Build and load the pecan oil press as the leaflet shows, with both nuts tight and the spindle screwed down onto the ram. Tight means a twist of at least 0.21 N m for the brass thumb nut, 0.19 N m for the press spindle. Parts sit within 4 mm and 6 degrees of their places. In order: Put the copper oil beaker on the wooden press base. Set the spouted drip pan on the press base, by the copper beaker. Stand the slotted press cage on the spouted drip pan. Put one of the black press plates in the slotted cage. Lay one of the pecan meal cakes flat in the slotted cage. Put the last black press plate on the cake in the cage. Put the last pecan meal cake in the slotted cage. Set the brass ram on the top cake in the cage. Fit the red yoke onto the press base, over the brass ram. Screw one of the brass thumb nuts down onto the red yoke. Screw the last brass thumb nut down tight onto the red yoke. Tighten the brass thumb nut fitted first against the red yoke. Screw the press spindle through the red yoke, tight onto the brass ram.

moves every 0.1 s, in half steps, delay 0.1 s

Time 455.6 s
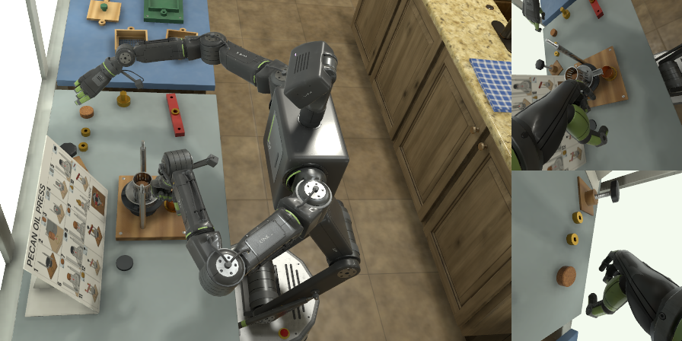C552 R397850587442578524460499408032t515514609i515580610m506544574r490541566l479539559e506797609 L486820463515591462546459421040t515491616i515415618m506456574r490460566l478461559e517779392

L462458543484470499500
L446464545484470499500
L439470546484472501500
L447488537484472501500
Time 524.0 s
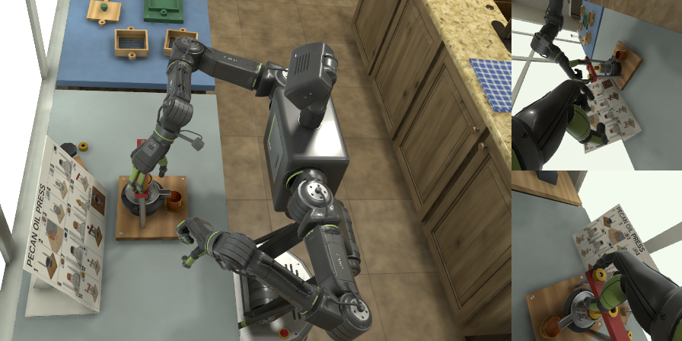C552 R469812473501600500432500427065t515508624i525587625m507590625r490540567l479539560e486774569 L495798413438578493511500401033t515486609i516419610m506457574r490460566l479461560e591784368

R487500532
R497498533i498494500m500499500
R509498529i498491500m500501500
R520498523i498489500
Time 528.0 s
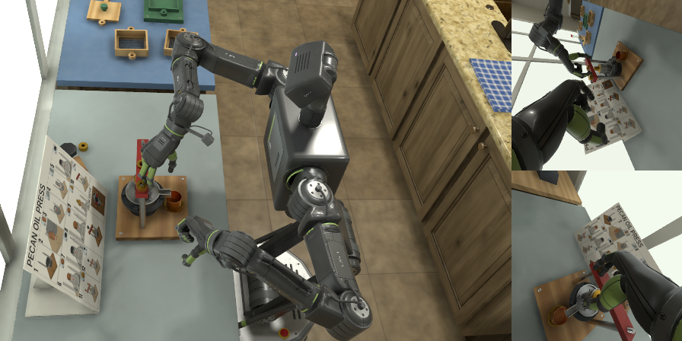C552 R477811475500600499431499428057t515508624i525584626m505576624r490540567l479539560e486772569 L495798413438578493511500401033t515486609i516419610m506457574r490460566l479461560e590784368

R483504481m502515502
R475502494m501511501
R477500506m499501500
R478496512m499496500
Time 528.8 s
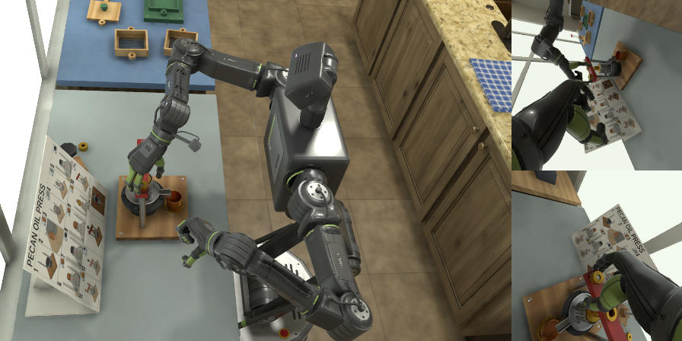C552 R467812470501600500432500427062t515508624i524585626m506585625r490540567l479539560e485774565 L495798413438578493511500401033t515486609i516419610m506457574r490460566l479461560e590784368

R489498496500462500500m500501500
R498498502500426500500
R501498506498410500500
R501498504498408500500
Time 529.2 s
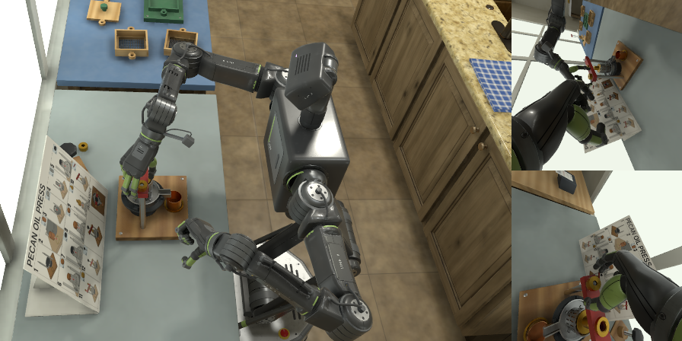C552 R464812469501600500463501407062t515508624i524585626m506585625r490540567l479539560e485780566 L495798413438578493511500401033t515486609i516419610m506457574r490460566l479461560e590784368

R502498502500408500500
R504498499500408502500e495516444
R504498499500406502500
R502498502498412500500
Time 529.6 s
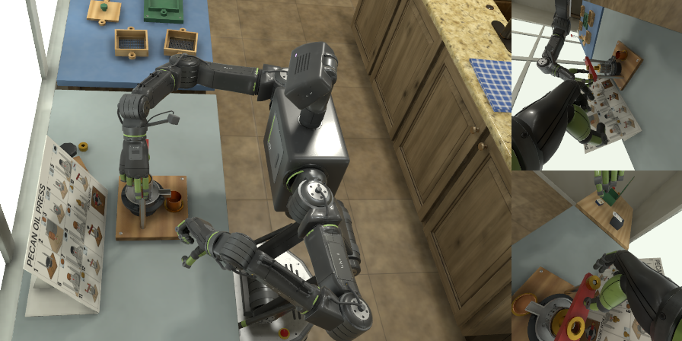C552 R464812469501600500530500405062t515508624i524585626m506585625r490540567l479539560e484784554 L495798412438578493511500401033t515486609i516419610m506457574r490460566l479461560e591783368

R503500504498446500500
R503498504500482500500
hold
hold
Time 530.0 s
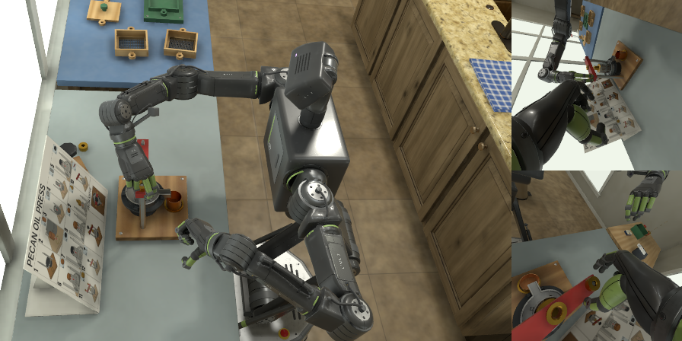C552 R465812469501600500560499420062t515508624i524585626m506585625r490540567l479539560e484784548 L495798412438578493511500401033t515486609i516419610m506457574r490460566l479461560e591783368

R501498504500500502500
hold
Rt500506500i500496499m500495500
R500496502
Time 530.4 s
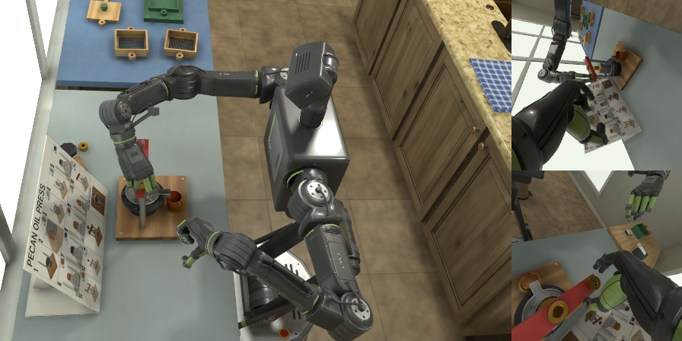C552 R464812469501600500560499420062t515508624i524585626m506585625r490540567l479539560e484784548 L495798413438578493511500401033t515486609i516419610m506457574r490460566l479461560e591783368

Rt500506500i500495500m500495500
Rt500504500i500495500m500495500
Rt500504500i500495500m500495500
Rt500504500i500495500m500495500
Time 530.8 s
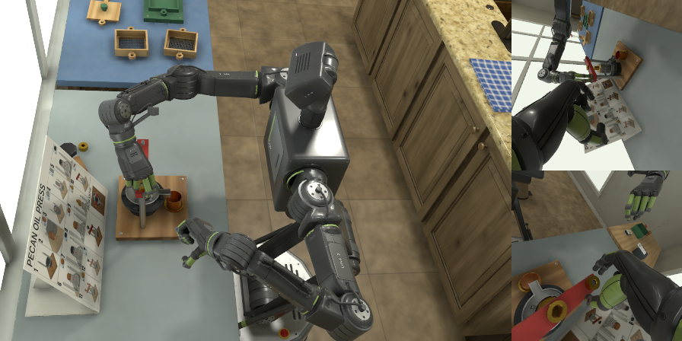C552 R464812469501600500560500420048t515515624i524578625m506578625r490540567l479539560e484783547 L495798413438578493511500401033t515486609i516419610m506457574r490460566l479461560e591783368

Rt500504500i500496500m500495500
Rt500503500i500496500m500496500
Rt500504500i500496500m500495500
Ri500496500m500496500
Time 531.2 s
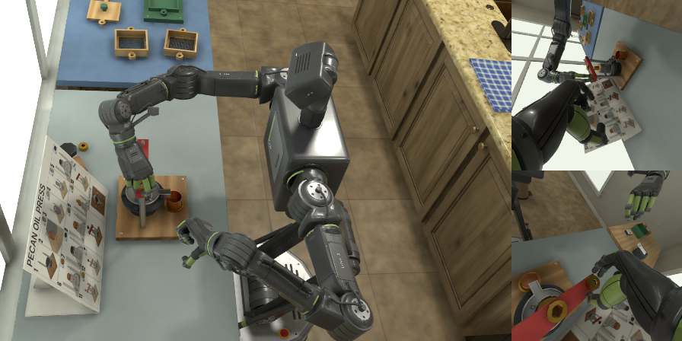C552 R464812469501600500560500420038t515519624i524573625m506572625r490540567l479539560e484783547 L495798413438578493511500401033t515486609i516419610m506457574r490460566l479461560e591783368

Rt500504500i500496500m500496500
Rt500504500i500496500m500496500
Rt500504500i500496500m500496500
Rt500504500i500496500m500496500
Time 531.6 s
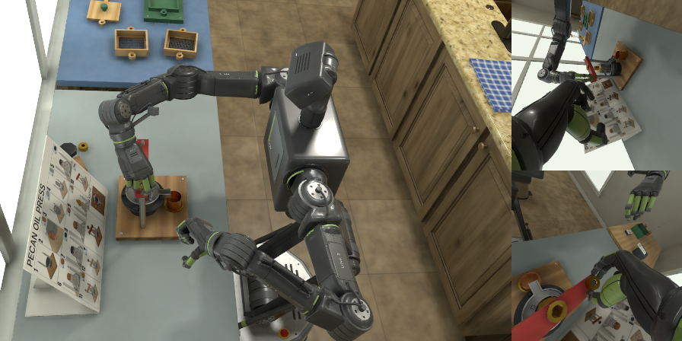C552 R464812469501600500560500420028t515524624i524568625m506567625r490540566l479539560e484783547 L495798413438578493511500401033t515486609i516419610m506457574r490460566l479461560e591783368

Rt500504500i500496500m500495500
Rt500499500i500496500m500501500
R501500504500514500500t500506499i499498500m500497499r500500499l500500499
R501500504500536500500t501518495i498493498m500492497r500500497l500500498e498502537
